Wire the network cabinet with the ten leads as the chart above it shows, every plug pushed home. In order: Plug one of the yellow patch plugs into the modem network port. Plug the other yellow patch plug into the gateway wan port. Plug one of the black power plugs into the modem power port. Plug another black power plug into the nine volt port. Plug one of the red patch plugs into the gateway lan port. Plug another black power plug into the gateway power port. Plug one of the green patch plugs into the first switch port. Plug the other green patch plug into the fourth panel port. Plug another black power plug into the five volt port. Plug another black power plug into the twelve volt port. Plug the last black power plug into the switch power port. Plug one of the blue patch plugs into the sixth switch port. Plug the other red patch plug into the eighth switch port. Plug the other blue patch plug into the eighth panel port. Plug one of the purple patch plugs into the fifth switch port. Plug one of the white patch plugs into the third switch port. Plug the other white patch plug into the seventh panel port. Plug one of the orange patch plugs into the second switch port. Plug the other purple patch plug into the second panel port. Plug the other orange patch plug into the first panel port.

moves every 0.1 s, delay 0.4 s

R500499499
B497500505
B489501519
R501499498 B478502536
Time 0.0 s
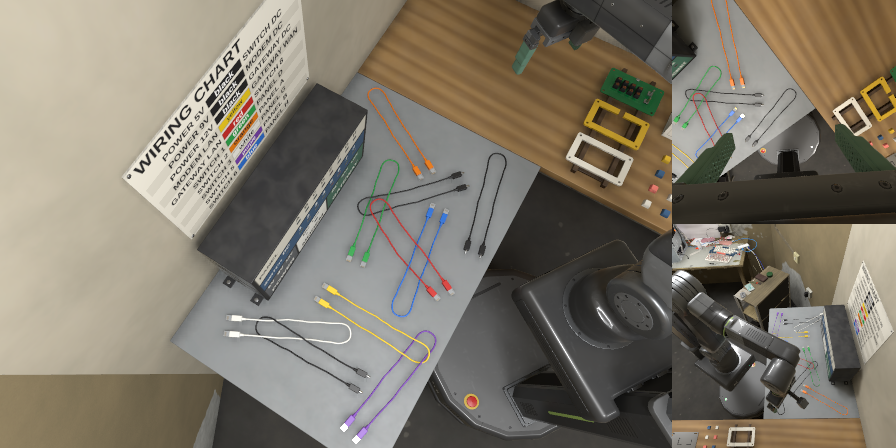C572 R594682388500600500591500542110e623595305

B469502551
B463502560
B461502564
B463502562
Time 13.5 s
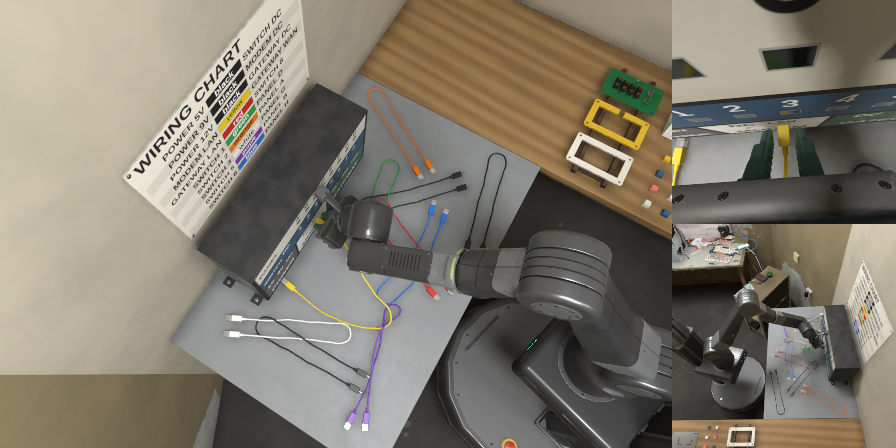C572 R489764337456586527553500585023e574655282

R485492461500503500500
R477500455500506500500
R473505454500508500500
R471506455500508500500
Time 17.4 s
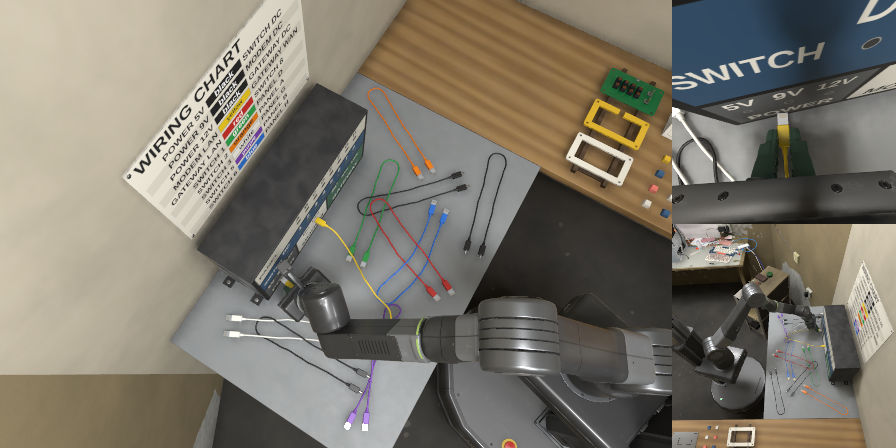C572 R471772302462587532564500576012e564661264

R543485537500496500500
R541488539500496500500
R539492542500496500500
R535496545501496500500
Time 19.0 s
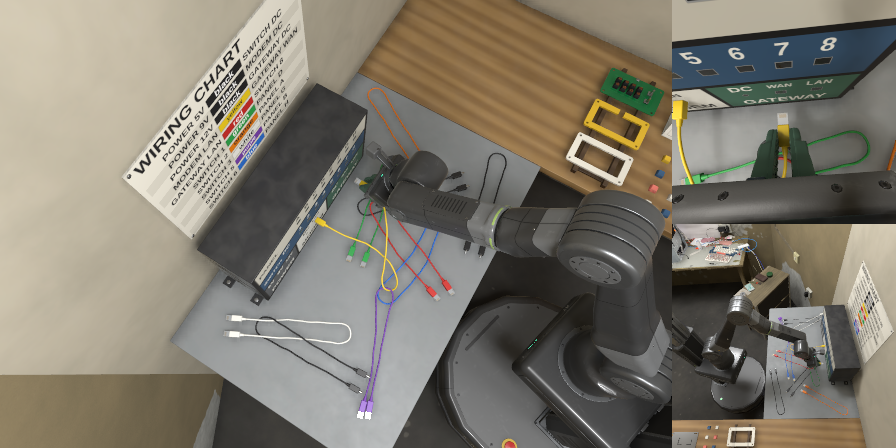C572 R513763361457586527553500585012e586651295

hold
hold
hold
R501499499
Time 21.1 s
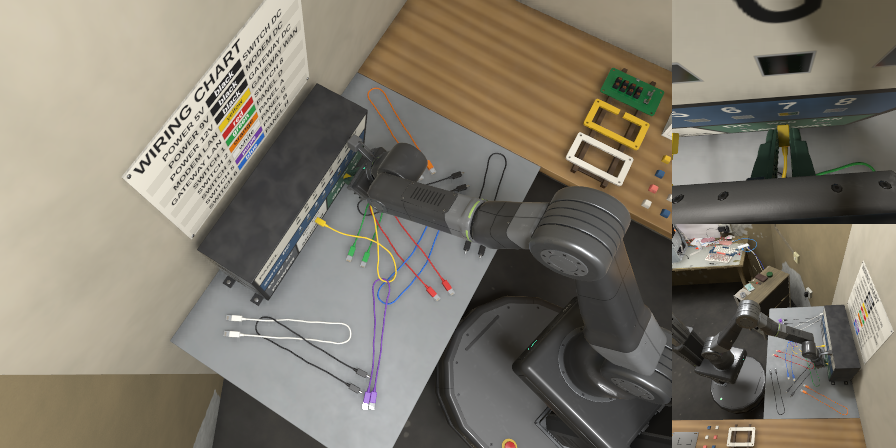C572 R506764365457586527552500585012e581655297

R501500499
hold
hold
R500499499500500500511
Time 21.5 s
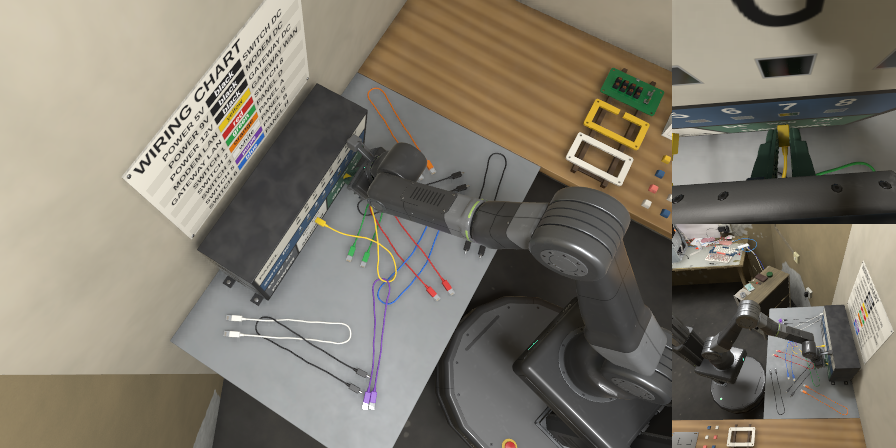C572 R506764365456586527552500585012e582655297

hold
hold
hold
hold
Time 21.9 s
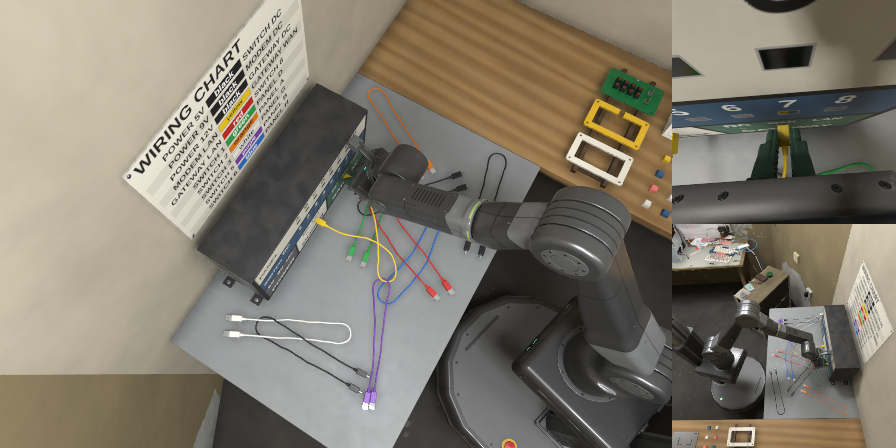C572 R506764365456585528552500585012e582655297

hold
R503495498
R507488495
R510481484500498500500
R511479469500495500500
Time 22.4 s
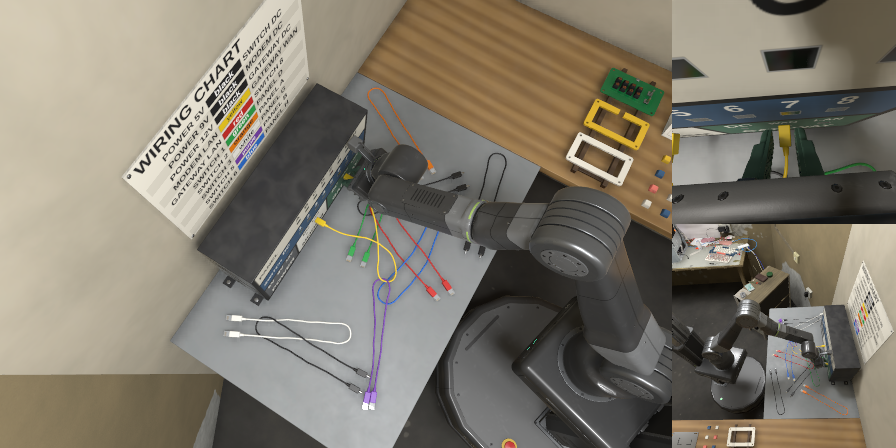C572 R506764364456585527552500585023e582655297

R508483458500489500500
R505490453499479500500
R502495455499472500500
R501496459500468500500
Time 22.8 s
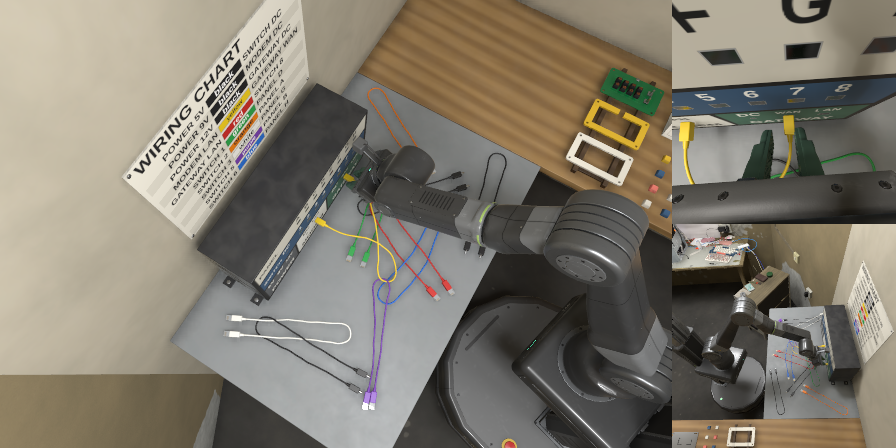C572 R510756355454585525548499588023e587648292

R501496462500467499500
R501496465499467499500
R501497467499466499500
R502498469499466500500
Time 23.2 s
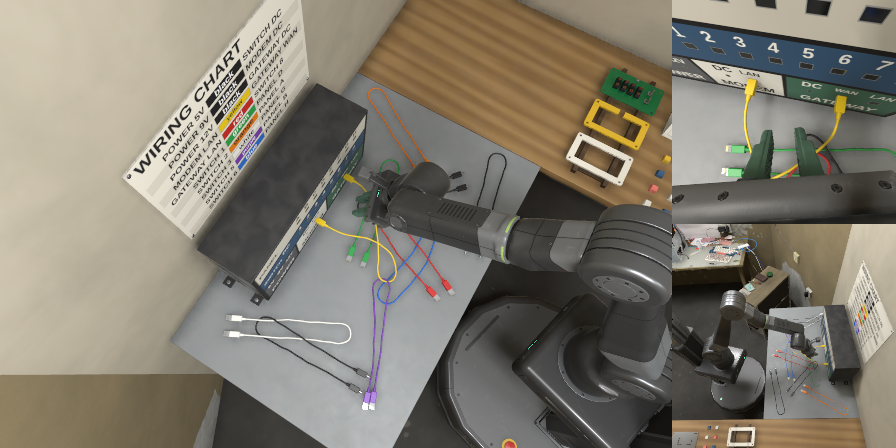C572 R510754336449586505508499600023e593643286

R502498470500466500500
R502498471500467499500
R501499472500467499500
R501500473500467499500
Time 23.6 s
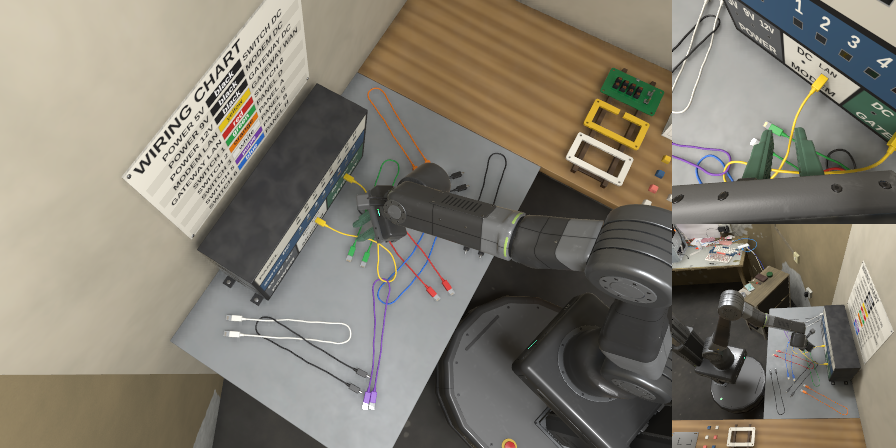C572 R510753322453586480460500592023e593643286

R501501473500467500500
R501500472500467500500
R501501472500467500500
R502501473500468500500
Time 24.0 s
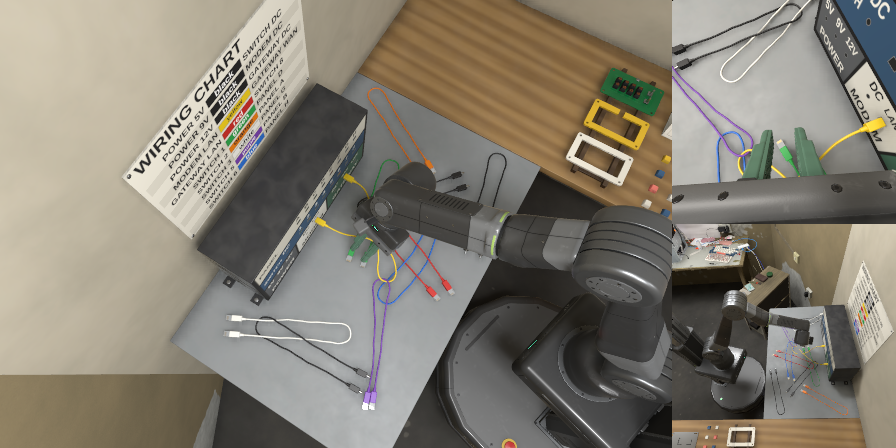C572 R510753312467587463425500567023e588646287

R502502472500468499500
R502502472500467499500
R501503471500467500500
R501503471500468501500
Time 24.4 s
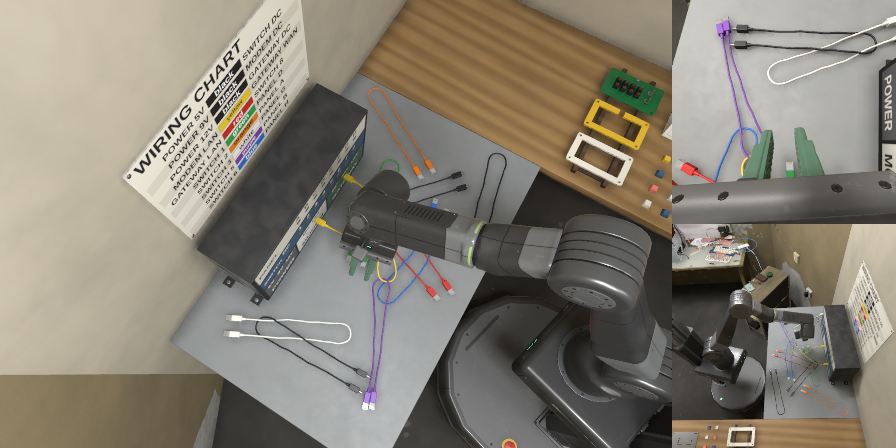C572 R511754300488587452403500524023e581650284

R502504470501468500500
R503504469501468500500
R502505466500468500500
R502506463500468501500
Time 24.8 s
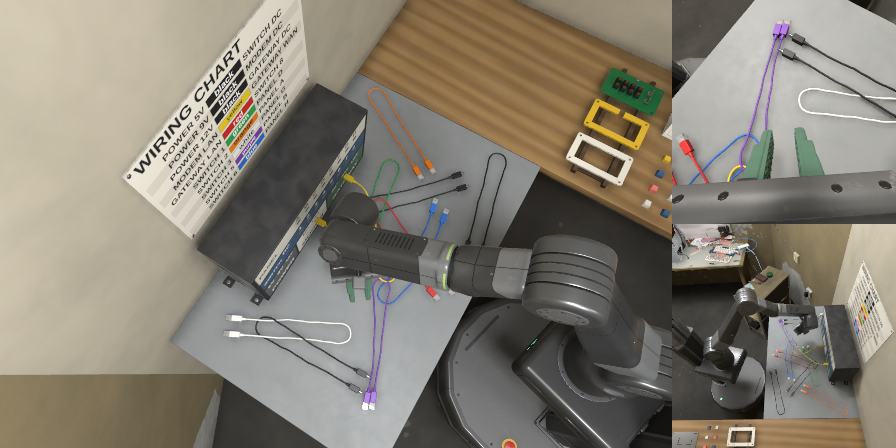C572 R510755288512587453403500475023e574654278

R502507461500469501500
R502507458500471500500
R502510459501478500500
R502515464500487500500
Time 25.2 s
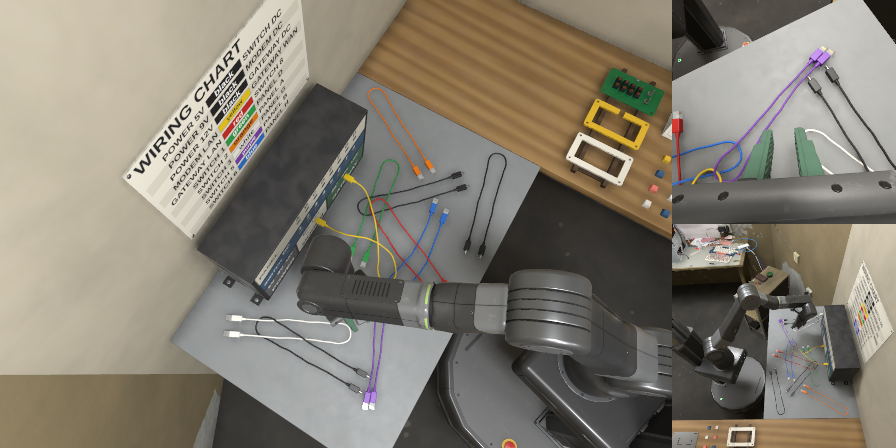C572 R511758273532588465426500433023e567658268

R502518474500495501500
R501520487500499501500
R502515495
R501507499
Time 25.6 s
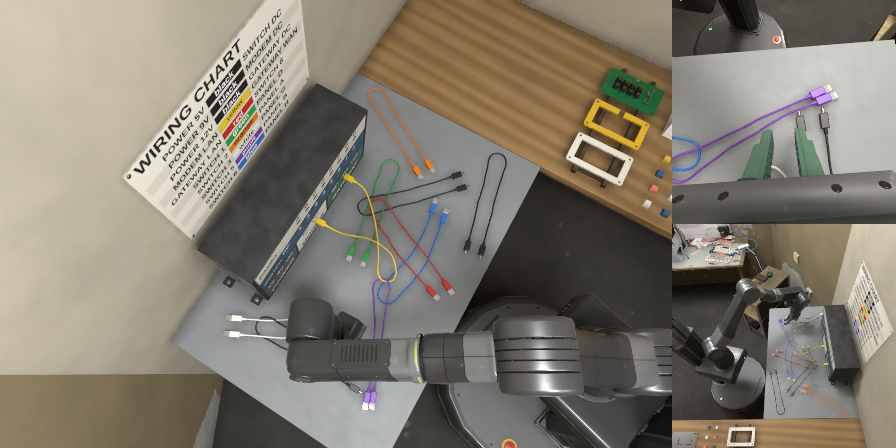C572 R511764255542588478453501412023e564661255

hold
hold
hold
R502507500499500499500
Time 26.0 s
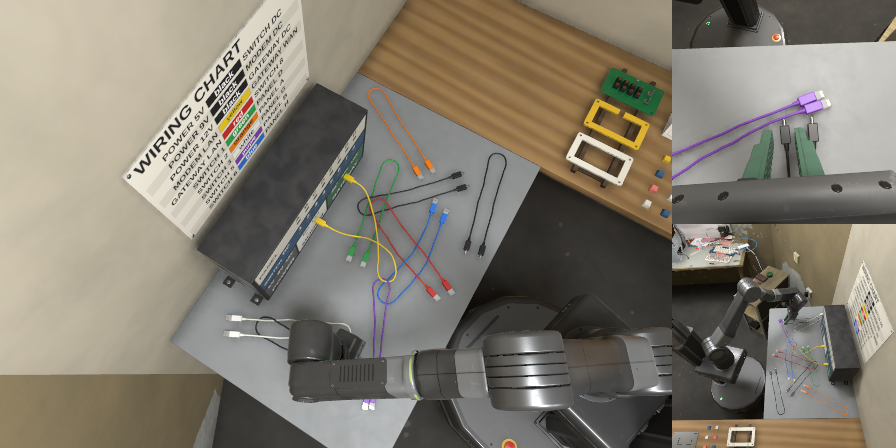C572 R511769253542588478453501412023e562663253

R502514500499499498500
R502518499499499498500
R502515499499499499500
R502509500
hold
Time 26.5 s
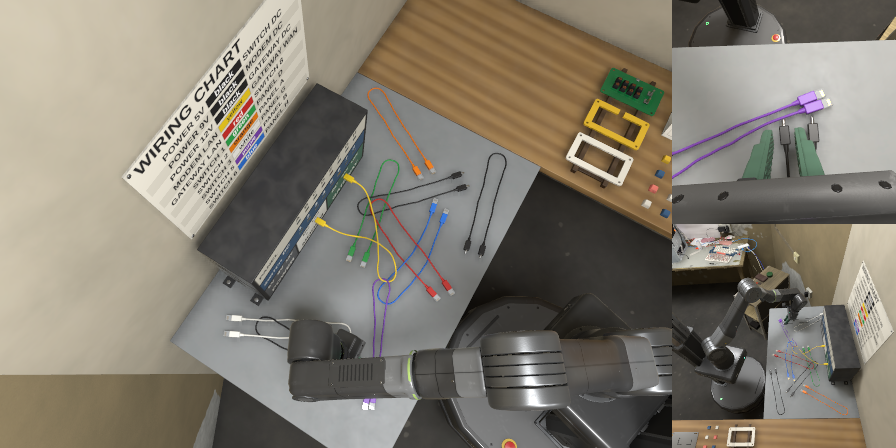C572 R511772253543587478454500411023e560666253

hold
R501498500500500500477
hold
hold
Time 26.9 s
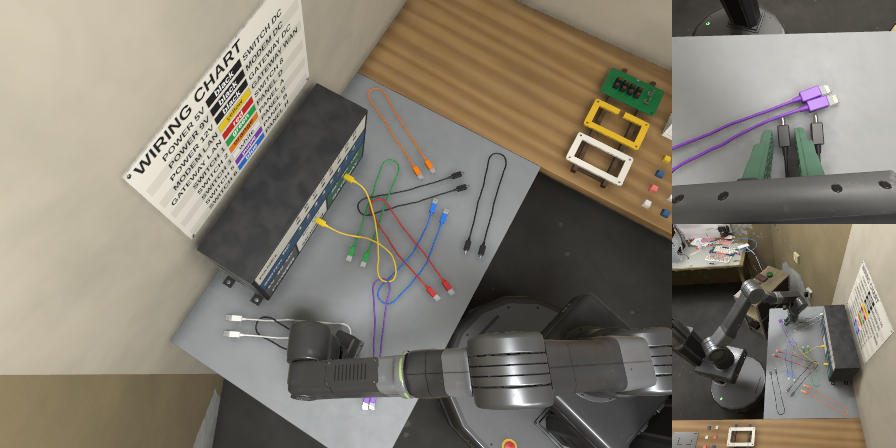C572 R511777252544587477454500411023e558668253

hold
hold
hold
hold
hold
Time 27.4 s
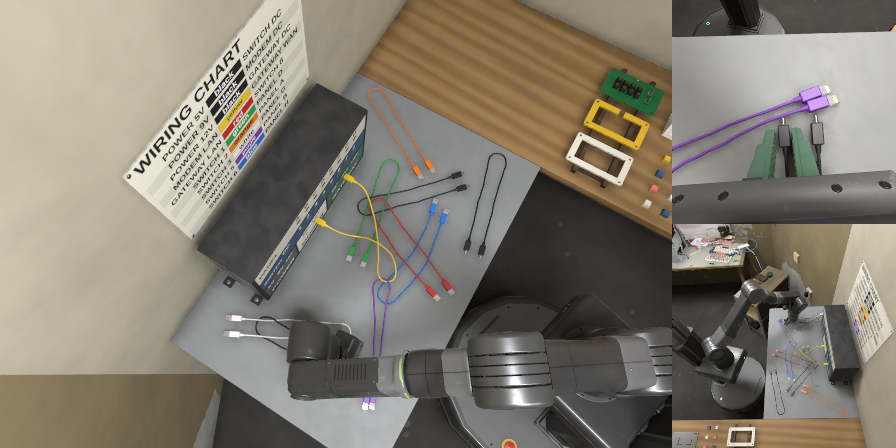C572 R511777252545587477454500411012e558668253

R501490500
R501480503
R498471514500501500500
R495470526500505500500
R493479532499515500500
R493490532499526500500
R494496528500531500500
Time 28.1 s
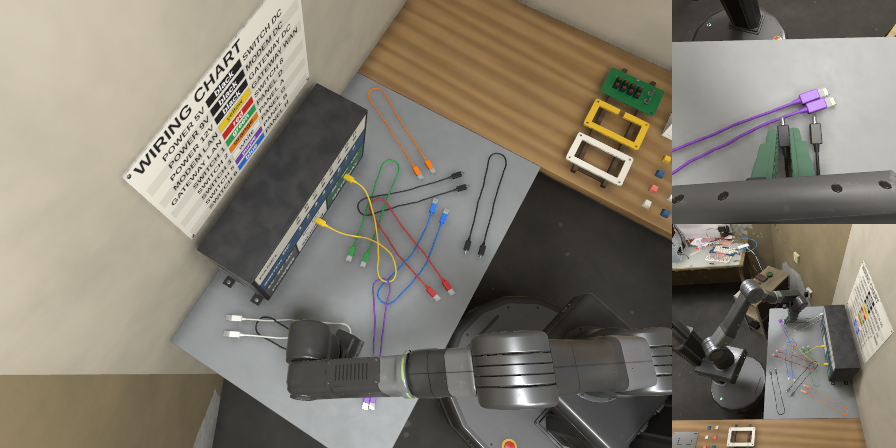C572 R511771253544587477454500411012e560665255

R495496524500532500500
R496497521500532500500
R496497520500532500500
R496497518500532500500
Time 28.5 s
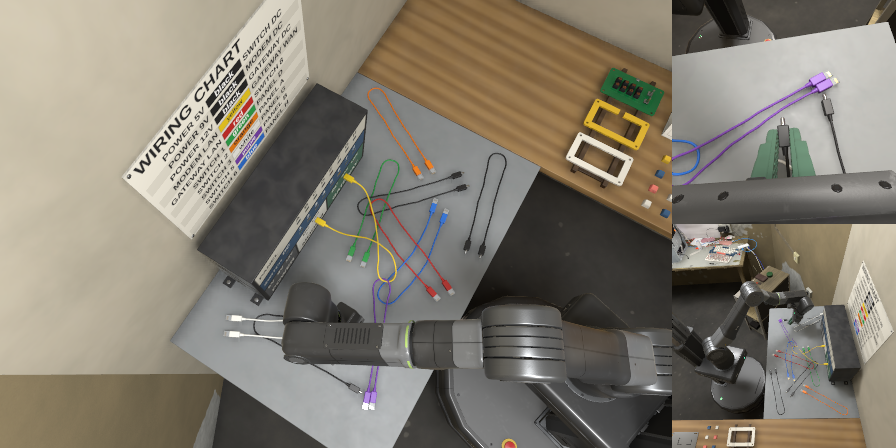C572 R508764268535586463428500431012e563663266

R496497518500532500500
R497497518500532500500
R498497517500532501500
R498497516500532501500
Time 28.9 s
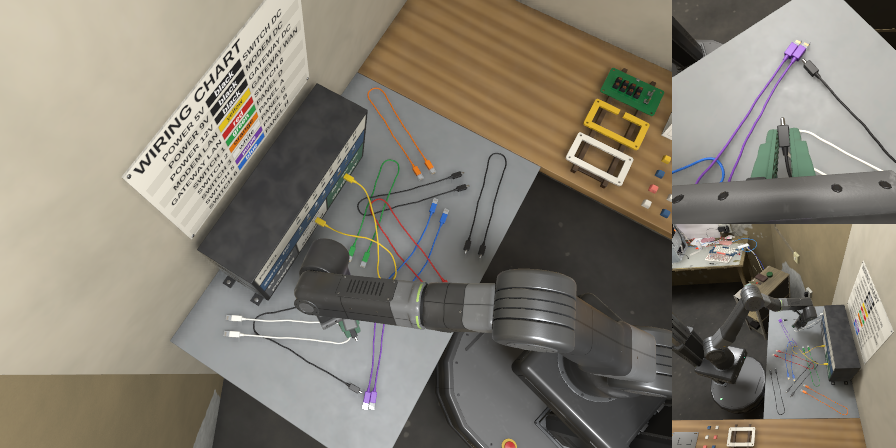C572 R506763276517586452406500467012e568659274

R497497516500533500500
R497497516500533500500
R497498516500532500500
R497497516500532500500
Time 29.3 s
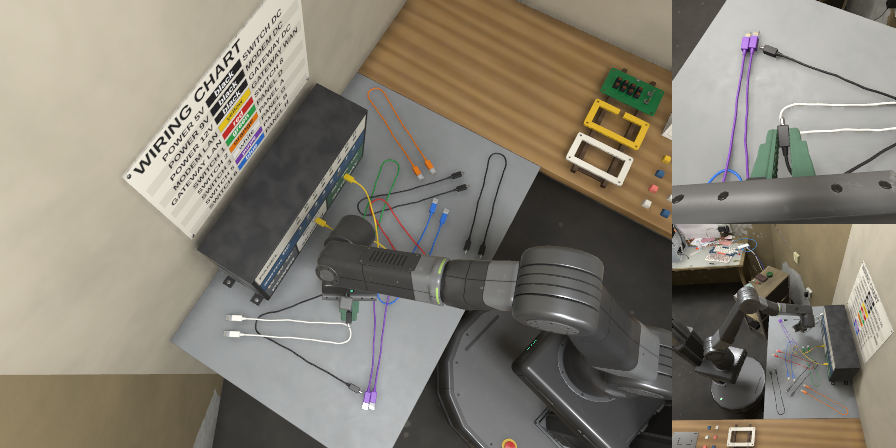C572 R504762284489586450402500520012e575653279

R497497516501532500500
R497497516501532500500
R497497516500532501500
R497498517500532501500
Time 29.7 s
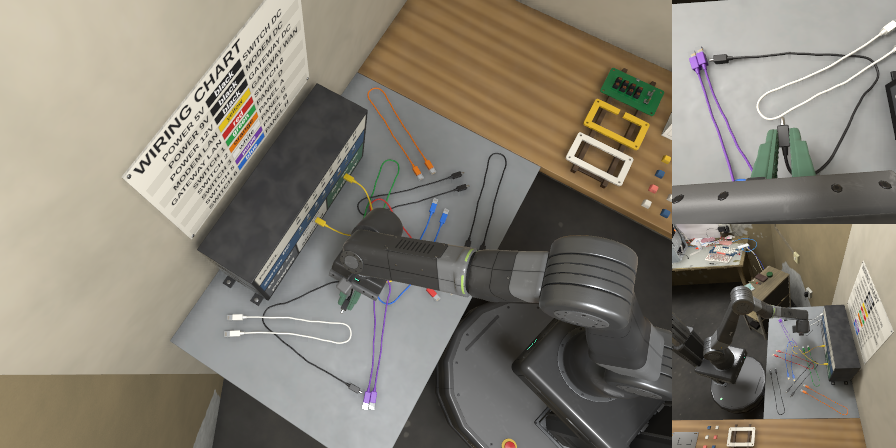C572 R502762290470586458419500559012e582648279

R497497517500532500500
R497497518500533500500
R497497518501532500500
R498497515501526500500
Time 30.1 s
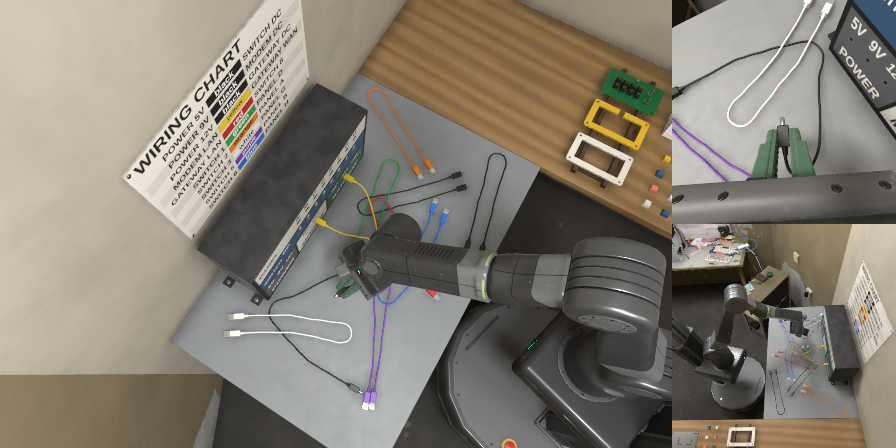C572 R501761297454586477456500590012e586644276

R498497512500520500500
R498498511500517501500
R498499511501516501500
R498498512501515500500
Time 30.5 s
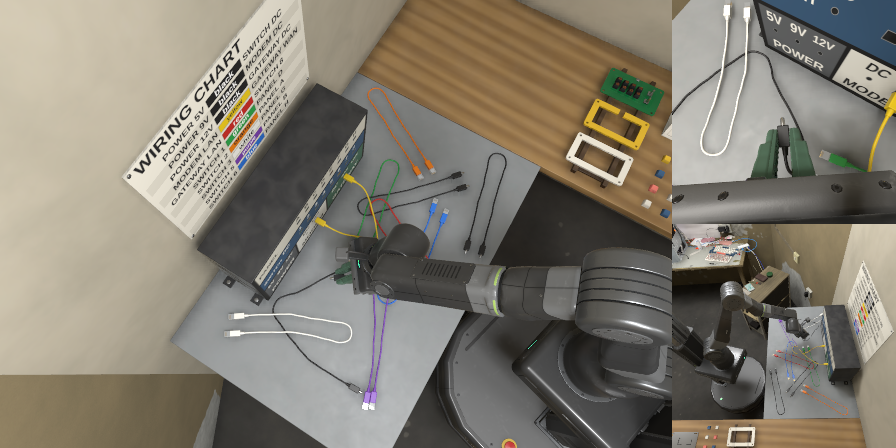C572 R499760305449586501501500600012e587643272

R498497513500515500500
R498498513500515501500
R497498514500515501500
R495499518500513500500
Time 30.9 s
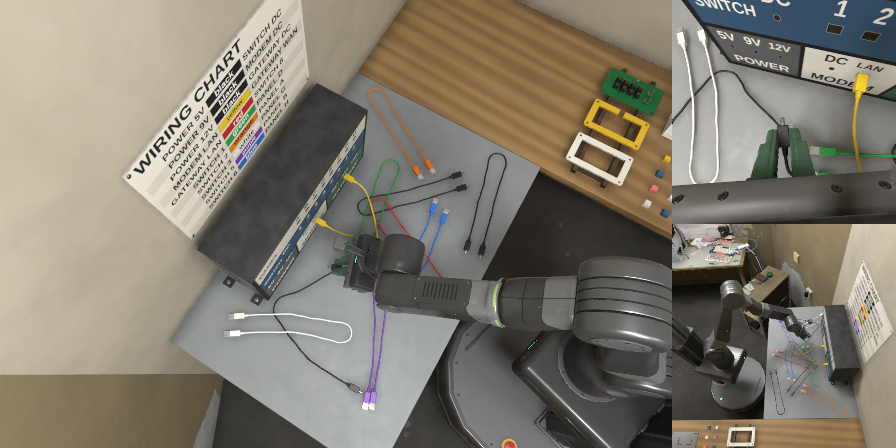C572 R498759310450586514526500597012e585644271

R493501523500511500500
R489507522
R485512517
R485510511
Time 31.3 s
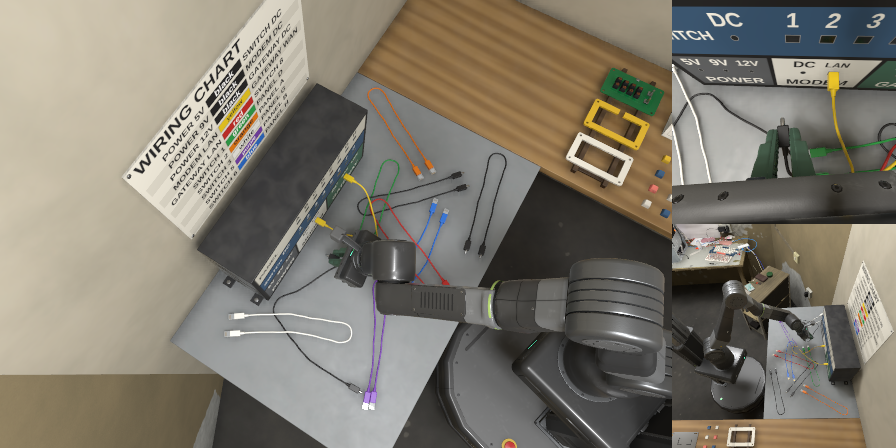C572 R496759316454586524546500589012e582646272

R487505508
R494501505
R499500502
hold
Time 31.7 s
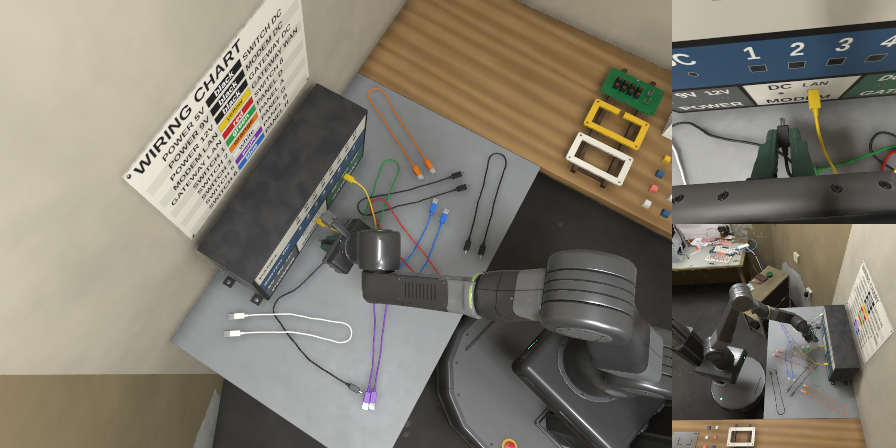C572 R490763324456586527553500585012e576652276

hold
R498498502501501501500
R494498504501501502500
R493499504
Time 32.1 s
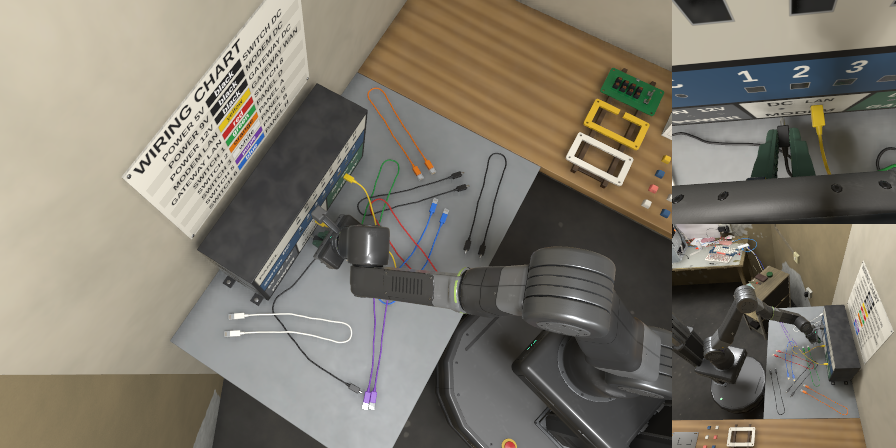C572 R488764326456586527553500585012e574653277

R495499504
R496499503
R495498503
R494498504
